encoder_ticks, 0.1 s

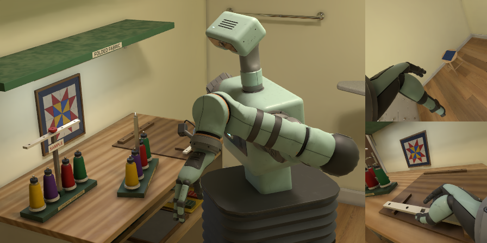R joints -30 41 77 32 147 -120 -2, -13 -667 41, 58 60 -56, 72 -70 0, 18, tips 13 18 104, 13 61 105, 5 37 62. L joints -9 103 42 103 114 -114 96, 408 521 395, 0 0 -100, -71 -71 0, 81, tips 13 10 103, 18 -89 104, 3 -90 105. Torso joints 246. Base. Camera 705 1481 948, -27 -90 -34, -95 30 -3
1708,2513,2926,2417,3718,681,2027,18,13,18,104,13,61,105,5,37,62,1945,3219,2520,3225,3343,751,3146,81,13,10,103,18,-89,104,3,-90,105,246,0,0,2048

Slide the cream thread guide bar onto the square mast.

1730,2538,2938,2344,3692,668,1989,11,13,23,104,13,57,105,5,36,62,1945,3218,2521,3226,3343,751,3146,81,13,10,103,18,-89,104,3,-90,105,246,0,0,2048
